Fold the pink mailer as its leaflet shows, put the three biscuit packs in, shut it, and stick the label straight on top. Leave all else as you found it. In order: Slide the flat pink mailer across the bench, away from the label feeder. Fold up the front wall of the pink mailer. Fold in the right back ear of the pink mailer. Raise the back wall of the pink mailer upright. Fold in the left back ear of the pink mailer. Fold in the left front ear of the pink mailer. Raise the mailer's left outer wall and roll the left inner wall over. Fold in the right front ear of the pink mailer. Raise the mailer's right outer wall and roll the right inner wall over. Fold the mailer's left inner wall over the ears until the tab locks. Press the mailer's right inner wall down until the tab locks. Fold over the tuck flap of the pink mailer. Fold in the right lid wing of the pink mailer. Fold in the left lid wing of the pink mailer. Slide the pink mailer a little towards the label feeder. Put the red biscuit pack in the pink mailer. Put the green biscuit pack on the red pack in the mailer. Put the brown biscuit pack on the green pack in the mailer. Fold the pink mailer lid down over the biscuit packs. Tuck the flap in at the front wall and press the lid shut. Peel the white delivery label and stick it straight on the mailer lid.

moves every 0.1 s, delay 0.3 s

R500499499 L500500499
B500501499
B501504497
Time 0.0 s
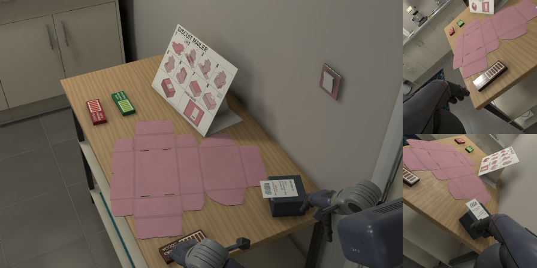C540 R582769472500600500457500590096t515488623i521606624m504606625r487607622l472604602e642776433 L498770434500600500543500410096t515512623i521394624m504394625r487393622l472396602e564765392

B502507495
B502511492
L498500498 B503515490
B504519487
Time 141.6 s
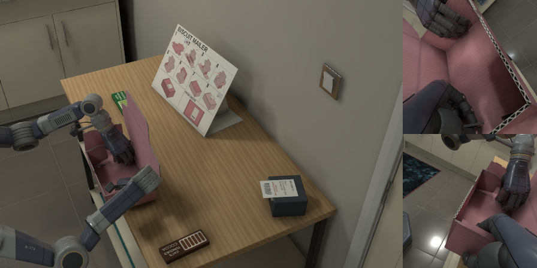C540 R437806521479597490459501591005t515545622i520565625m504566624r487566621l472566609e410788458 L426812580508597523437487576010t515470626i520459613m504431623r488427622l472426609e340792590

R500511498t504528484i500481493m500493498r501495499l500499500
R499512498
R499514499
R500518498t505530483i499483494
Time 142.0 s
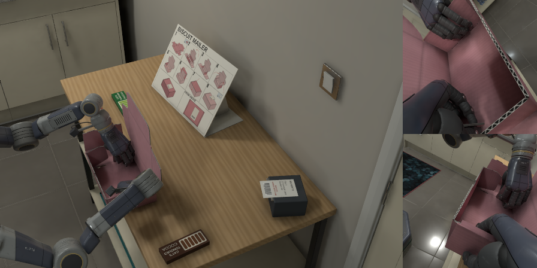C540 R438810520479597490459500591005t515545622i520565625m504566624r487566621l472566609e409789457 L426812580507597523437486576011t515470626i520459613m504429624r488427622l472426609e340792590

R499521498
R499521498
hold
R499521498
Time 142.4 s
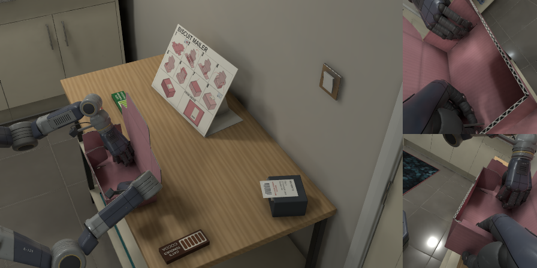C540 R438810520481598493458499591004t516545622i521564624m504565624r488565621l472566609e409790457 L426812580507597524437486576011t515470626i520459613m504429624r488427622l472426609e340792590

hold
Rt502523488i499487496m500495498r500497499
R499521498t501508497i500495499m500498500r500499500
Rt500499500i500501500m500501500r500501500l500501500
Rt500498500i500502500m500502500r500502500l500503500
R499517496i500503500m500503500r500503500
R499515495i500502500m500501500r500501500l501500500
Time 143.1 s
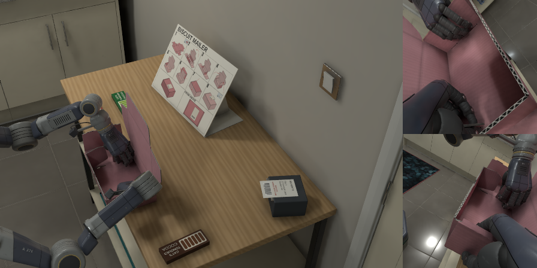C540 R438810521482598493458499591005t517544622i521564624m504565624r488566621l472566609e409790457 L426812580507597524437486576011t515470626i520459613m504429624r488427622l472426609e340792590

R498514495i500499500m500498500r500498500l501499500
Rt499502499i500496500m500495500
Ri500495500
R499514495t499503499i500497500
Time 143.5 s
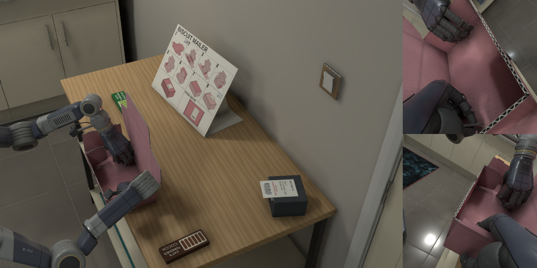C540 R438811521484598493458500591012t517540623i521567624m504568624r488568621l471568609e408791457 L426812580507597524437486576011t515470626i520459613m504429624r488427622l472426609e340792590

hold
R499513495t499502498i500500499m500500499r500501500l501502500
R499509495t499483500i500511500m500511500r500510500l502511500
R499503495t498472500i500519500m500514500r500512500l502512500
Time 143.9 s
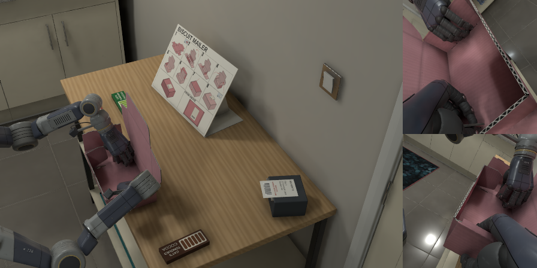C540 R438811521484598493458500591008t516540623i521563625m504564624r488565621l470567609e408791457 L426812580507597523437486576011t515470626i520459613m504429624r488427622l472426609e340792590

R499499495t499475501i500515501m500515501r500512500l502510500
R500495495t500488501i500506500m500507501l501506500
R500494495
R500494496i500499500
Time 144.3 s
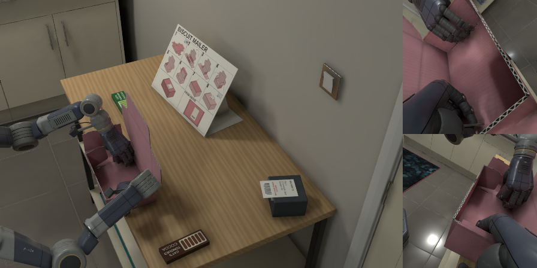C540 R438810521482598491458501591041t515520623i521578625m504576624r488576621l471578609e408790457 L426812580507597523437486576011t515470626i520459613m504429624r488427622l472426609e340792590

R500496497
R501499496
R501503496l501501500
R500506496
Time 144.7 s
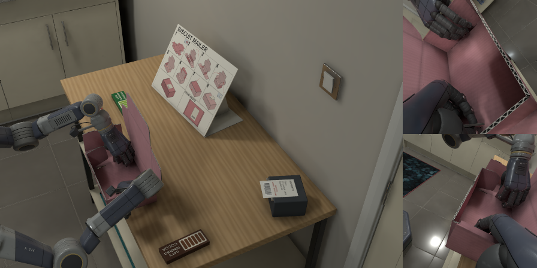C540 R438808519479597490459500591052t515513624i521580625m504580625r488580621l472582609e409789457 L426812580507597524437486576011t515470626i520459613m504429624r488427622l472426609e340792590

R500510497
R500513497
R500514497l500499500
R500516497
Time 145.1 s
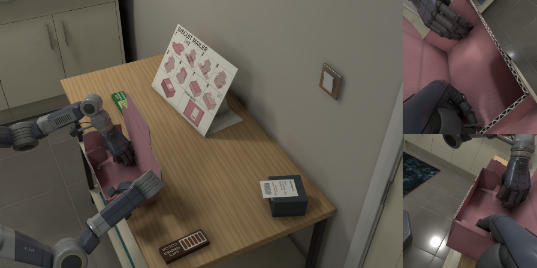C540 R438809519479597490459500591051t515513624i521580625m504580625r488580621l473584609e409789457 L426812580507597523437486576011t515470626i520459613m504429624r488427622l472426609e340792590

R500517496l500499501
R499518496
hold
Rl501500500
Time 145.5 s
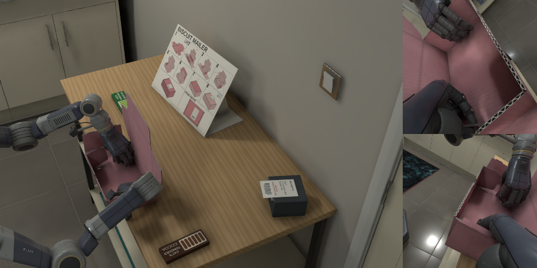C540 R439810519482598493459499591051t515513624i521580625m504580625r488580621l472583609e409790456 L426812580507597523437486576011t515470626i520459613m504429624r488427622l472426609e340792590

hold
Rl502500499
Rl502501499
Rl502500499
R499515495t500496500i500505500m500504500r500504500l501505500
R499511495t500495500m500505500r500505500l501503500e503496499
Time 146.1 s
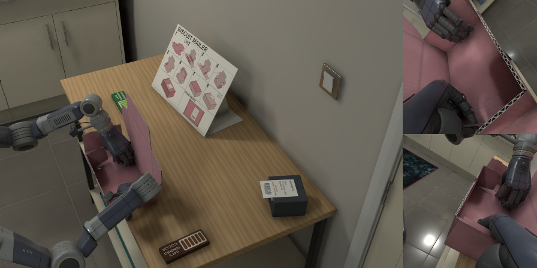C540 R439811519484598494459499591051t515513624i521580625m504580625r488580621l472582609e408791456 L426812580507597523437486576011t515470626i520459613m504429624r488427622l472426609e340792590

R500506494l501502500e504494500
R500501494l501502500
R501497494l501503500
R501495494
R501495495 Li500506496
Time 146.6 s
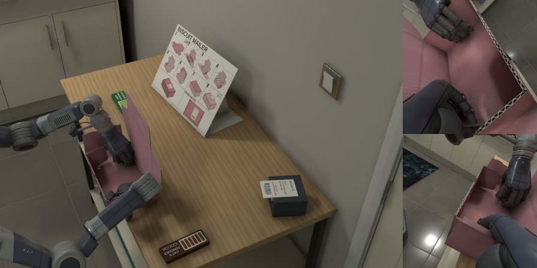C540 R439810519483598493458499591059t515510624i521584625m504584625r488584621l473586609e409790455 L426812580507597523437486576011t515470626i520459613m504429624r488427622l472426609e340792590

R501496495l499500500
R501499496l499498501
R501503497
R500506497l499500500
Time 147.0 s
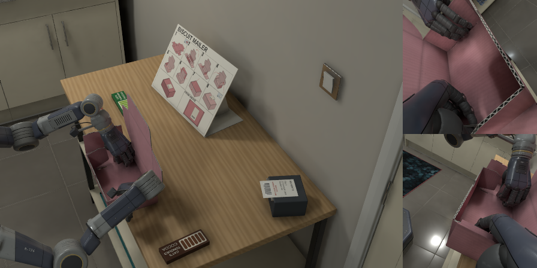C540 R439808517479597490459501591061t515509624i521584625m504585625r488585621l474590609e410788456 L426812580507597523437487576011t515470626i520459614m504429624r488427622l472426609e340792590

R500509497l500499500
R500512497l500498500
R500514497l499501500
R500516497
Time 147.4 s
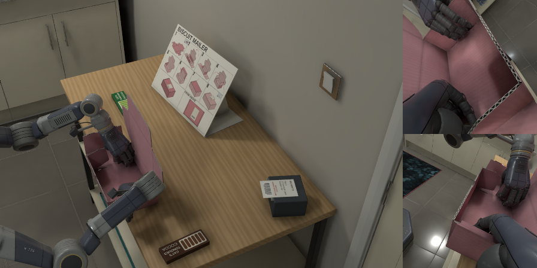C540 R439808517479597490459501591061t515508624i521584625m504585625r488585621l472589609e410788455 L426812580507597523437487576011t515470626i520458614m504429624r488427622l472426609e340792590

R500518496l500503498
R500520496
R499521496l500503498
R499522495l501502499
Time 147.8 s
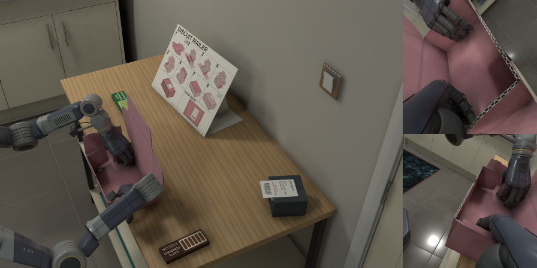C540 R440810517482598492458499591061t515508624i521584625m504585625r488585621l472587610e409789455 L426812580508597523437487577011t515470626i520458614m504429624r488427622l472426609e340792590

hold
R498521495l502501499
hold
hold
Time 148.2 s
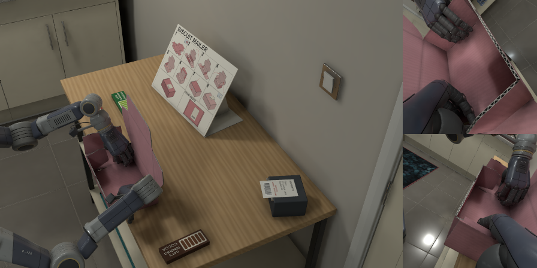C540 R440811518485599495458498591061t515508624i521584625m504585625r488585621l471589608e408791454 L426812580508597523437487577011t514470626i520458614m504429624r488427622l472426609e340792590

R498513496l501502500
R499505497
R500498499
R501492501l501498501
R501486502l501496502
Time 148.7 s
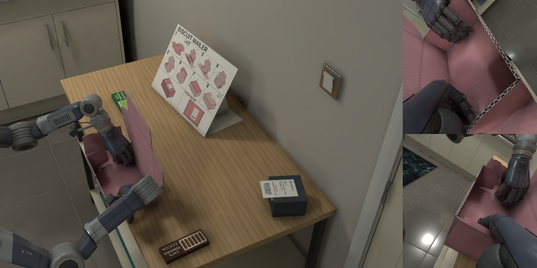C540 R440811518485599495459499591061t515508624i521584625m504585625r488585621l472590607e409791454 L426812580508597523437487577011t515470626i520458614m504429624r488427622l472426609e340792590

R500483502l501495502
R499489501l500498501
hold
R499499500
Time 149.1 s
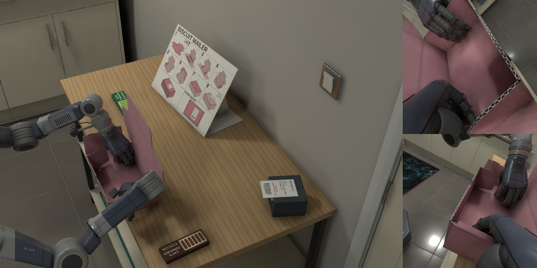C540 R441807518479597491459500591061t515508624i521584625m504585625r488585621l473589609e410787457 L426812580507597523437487577011t515470626i520458614m504429624r488427622l472426609e340792590

hold
hold
hold
R498500500
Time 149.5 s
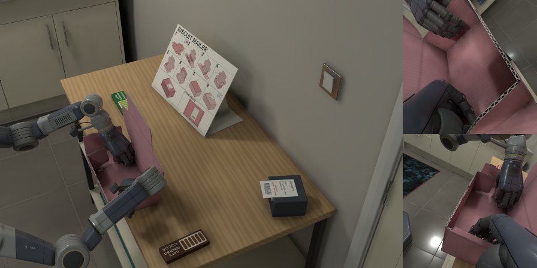C540 R441804518478597490460500591061t515508624i521584625m504585625r488585621l473587610e411785457 L426812580507597523437487576011t515470626i520458614m504429624r488427622l472426609e340792590

R498500499
hold
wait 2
R499502494500499500500e501499494
R499504490e501500489
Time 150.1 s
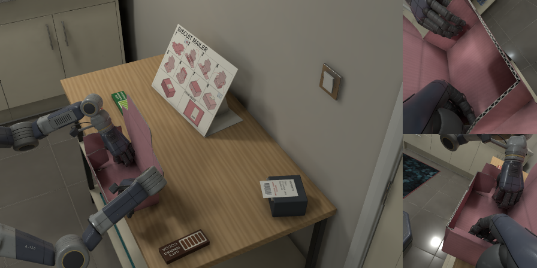C540 R441804518478597490460500591061t515508624i521584625m504585625r488585621l473587610e411785457 L426812580507597523437487576011t515470626i520458614m504429624r488427622l472426609e340792590

R500505491e501500490
R500505495l499501500e501499494
R500508496
R500512496l500498500
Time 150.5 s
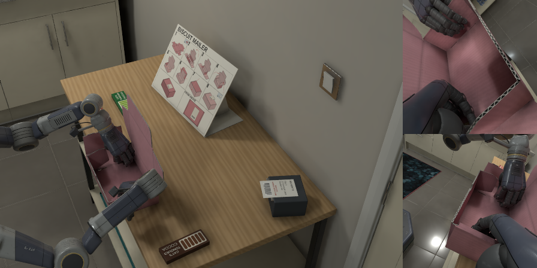C540 R441805516478597490459500591061t515508624i521584625m504585625r488585621l473587609e411785455 L426812580507597523437487576011t515470626i520458614m504429624r488427622l472426609e340792590

R500515496
R501515497
R501515497l500499500
R500514496
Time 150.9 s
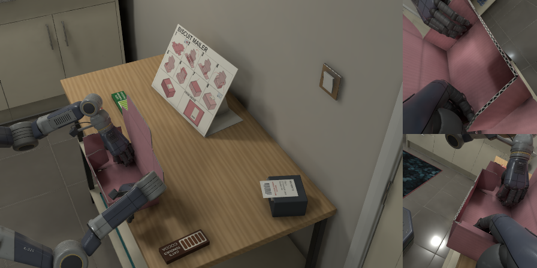C540 R440808515480597490457500591061t515508624i521584625m504585625r488585621l472588609e411786453 L426812580508597523437487577011t514469626i520458614m504429624r488427622l472426609e340792590

R500516496
R500517496
R500517495l501500500
hold
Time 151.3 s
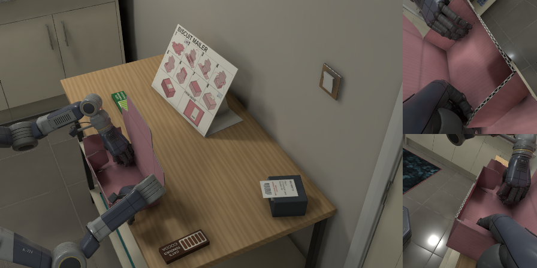C540 R441810516482598492457499590061t515508624i521584625m504585625r488585621l472587609e410787452 L426812580508597522437487577011t514469626i520457614m504429624r488427622l472426609e340792590

hold
R499505496t500505500i500495500m500496500r500496500l501499500
R499493497t500506500m500495500r500495500
R500477500m500495500
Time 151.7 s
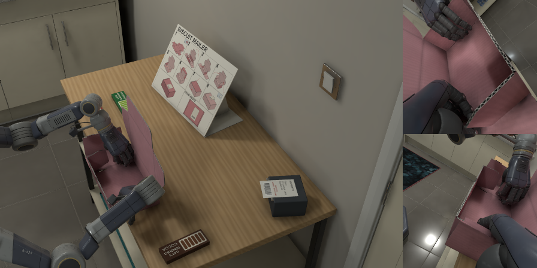C540 R441811516484598494457499590061t515508624i521584625m504585625r488585621l472587609e410788452 L426812580508597522437487577011t514469626i520457614m504429624r488427622l472426609e340792590

R499462502t500508500i500496500m500498500l500499500e512475503
R496457503t501517498i500491499m500496499l500499500e514470497 L498504501
R495459501500502501500t500499500i500501500m500499500l500496500e512471492 L498507501
R494468501501510499500i500504501e506483482 L498509501
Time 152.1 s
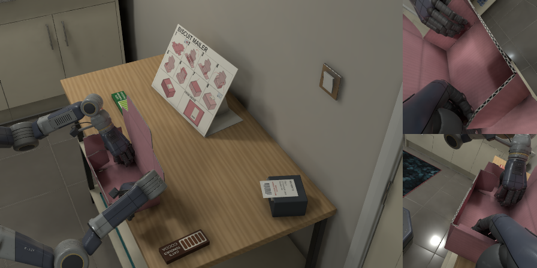C540 R441804516479597490458500591051t515514624i521580625m504580625r488581621l473586609e412785454 L426812580508597523437487577011t515470626i520458614m504429624r488427622l472426609e340792590

R493480501502518496500e500499475 L498511501
R493491500502522495500i500501500m500501500 L498512502t504492499
R494497500503524495500
R494499501503525495500
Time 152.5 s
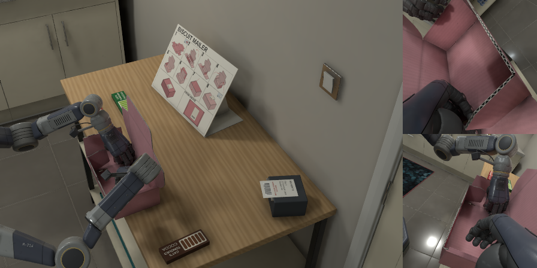C540 R439788517480598493468500595047t515516624i521579626m504579625r488580621l473582609e416775449 L426812579508597523437487577011t514470626i520458614m504430623r488427622l472426609e340792590

R494499501503525495500 L498511502
R494499501503524495500
R494499501502524495500
R493499501502525495500e492510489
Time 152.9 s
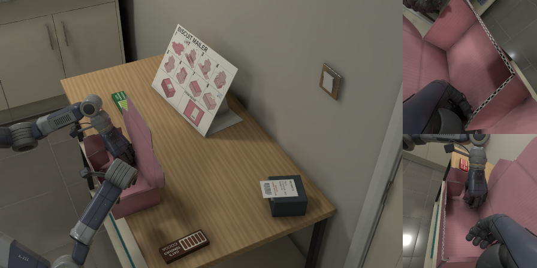C540 R437786517487599503504497600049t515515624i521579625m504579625r488580621l473582609e413782439 L426812579508597523437487577011t514470626i520458614m504430623r488427622l472426609e340792590

R493500501502525494500
R494500501502524494500
R493499501503524495500
R493499501503525495500
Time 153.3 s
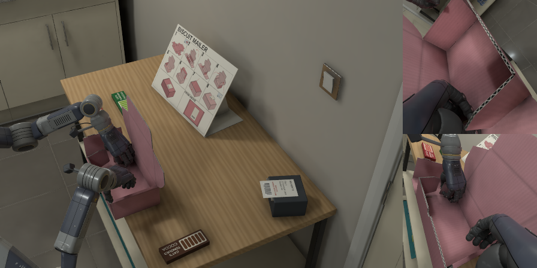C540 R434786517498599510541491591049t515515624i521579625m504579625r488580621l473582609e409788434 L426812579508597523437487577011t514470626i520458614m504430623r488427622l472426609e340792590

R494500502502525495500
R494500503502524495500
R493500502502523495500e505497514
R495505501501517496500e503500509
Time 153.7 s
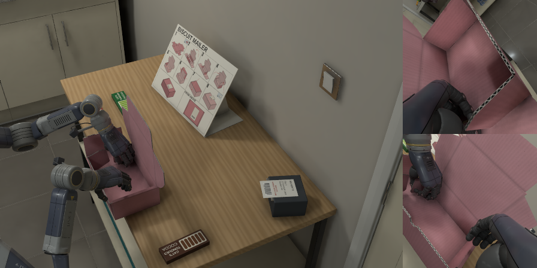C540 R432786517509599513567484572049t515515624i521579625m504579625r488580621l473582609e406791434 L426812579508597523437487577011t514470626i520458614m504430623r488427622l472426609e340792590

R498510501501509497500e498505504
R499509501500504499500e497505501
hold
hold
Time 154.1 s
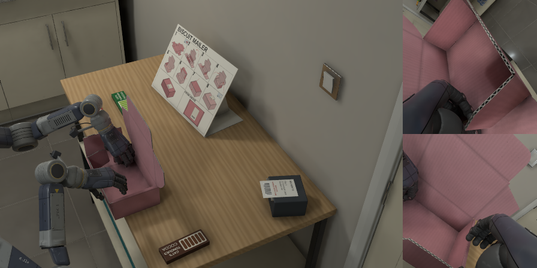C540 R430787518521597511586476545049t515515624i521579625m504579625r488580621l473582609e408791439 L426812579508597523437487577011t514470626i520458614m504430623r488427622l472426609e340792590

R500500501
hold
hold
R500500501
R501500501
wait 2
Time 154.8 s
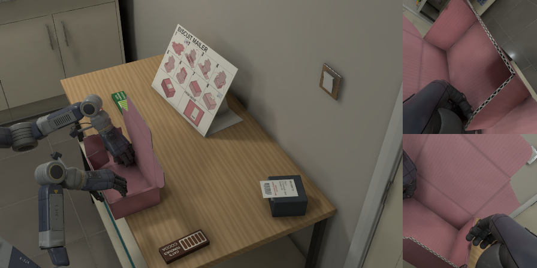C540 R430789518522597511587476543049t515515624i521579625m504579625r488580621l473582609e407792439 L426812579508597523437487577011t514470626i520458614m504430623r488427622l472426609e340792590

hold
R501504500501500498500
R502508500502499497500
R501509500
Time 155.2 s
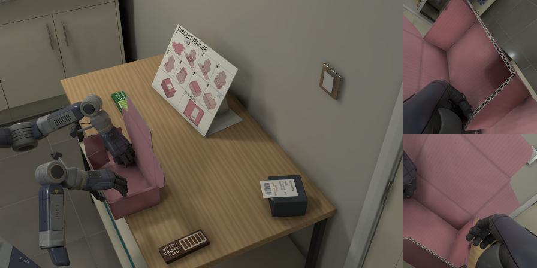C540 R431789518522597510587476543049t515515624i521579625m504579625r488580621l473582609e407792439 L426812579508597523437487577011t514470626i520458614m504430623r488427622l472426609e340792590

R500507501
R503504503
R507502504
R509500505
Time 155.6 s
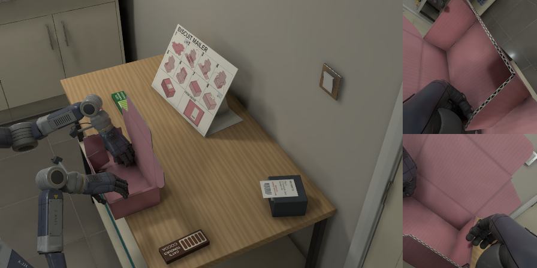C540 R431792518524596512586473544049t515515624i521579625m504579625r488580621l473582609e404795437 L426812579508597523437487577011t514470626i520458614m504430623r488427622l472426609e340792590

R508500505
R506502504500500499500
R503503502
R501505501t501504501
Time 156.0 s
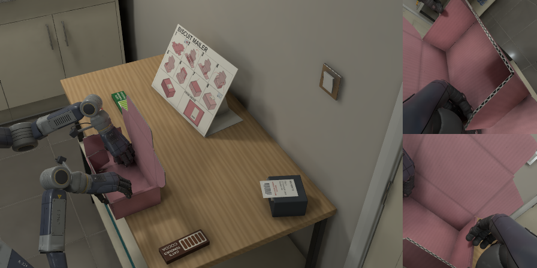C540 R434792519524596512586473544052t515512624i521579625m504579625r488580621l473582609e404796437 L426812579508597523437487577011t514470626i520458614m504430623r488427622l472426609e340792590

R501506501t501505501
R501508501t501504500i500499500r500497500l500498500
R501509501t501508499i500497500m500499501r500494500l500495500
R500509501t501515498i500494499m500497500l500495500
